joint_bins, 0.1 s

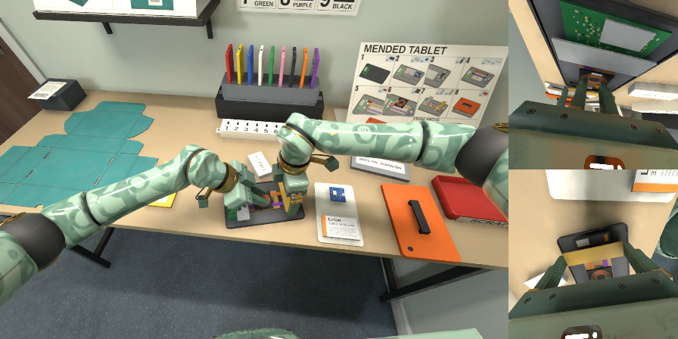R joints 80 30 -93 99 -137 96 127, 464 -117 33, 1 0 -100, -100 -7 -1, 103. L joints 57 23 -72 94 -126 62 135, 458 -49 30, 5 -67 -74, 100 6 1, 22. Torso joints 306. Base. Head -4 52. Camera 152 -5 536, 62 -5 -78, -7 -100 0

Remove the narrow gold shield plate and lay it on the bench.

130 128 129 129 129 130 128 215 128 128 128 128 128 128 128 50 128 128 128 128 128 128
